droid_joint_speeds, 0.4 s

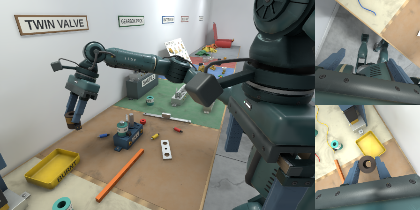R joints 109 27 -92 53 -68 77 -24, 655 -157 174, 33 39 -86, 77 -63 0, 40. L joints 152 40 -98 113 -34 101 -105, 256 133 258, 0 0 -100, 0 -100 0, 110. Torso joints 251. Base. Camera 377 313 453, 2 -89 -45, -100 -3 0

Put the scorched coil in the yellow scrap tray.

[-0.15, -0.75, -0.04, -1.07, -0.06, -0.07, -0.07, 0.70, 0.00, 0.00, 0.00, 0.00, 0.00, 0.00, 0.00, 0.00, 0.000, 0.000, 0.000, 0.000]
